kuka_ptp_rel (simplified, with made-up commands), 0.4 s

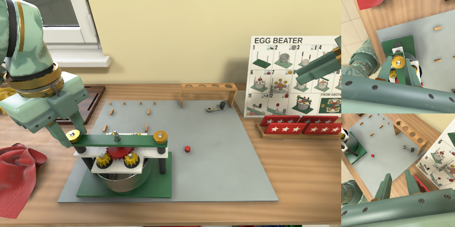R joints 137 70 -108 96 -80 85 120, 539 -319 1093, 30 53 -79, 87 -50 0, 32. L joints 99 49 -64 123 158 -143 -165, 416 209 1017, 0 0 -100, 90 -44 0, 29. Torso joints 239. Base. Head 0 42. Camera 192 0 1280, 74 0 -67, 0 -100 0

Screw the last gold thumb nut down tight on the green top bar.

R: PTP_REL {A1 0.16, A2 0.14, A3 0.04, A4 0.29, A5 -0.10, A6 0.04, A7 0.19}
L: PTP_REL {A1 0.46, A2 0.06, A3 -0.39, A4 0.25, A5 0.30, A6 -0.19, A7 0.25}
L: GRIP(44.8)
